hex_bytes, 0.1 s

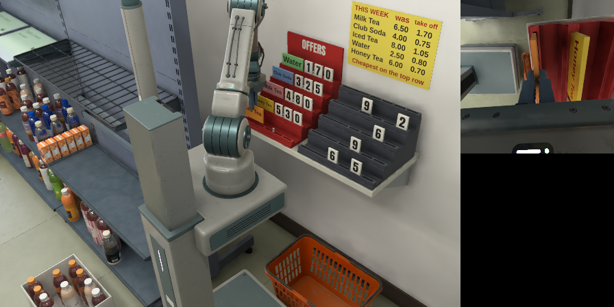R 24 917 1578, 0 100 0, 74 0 67, 5. Base. Camera 1016, -4 58 81, 100 7 0

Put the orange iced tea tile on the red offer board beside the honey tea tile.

7FF7FE843800800800FFF800800800
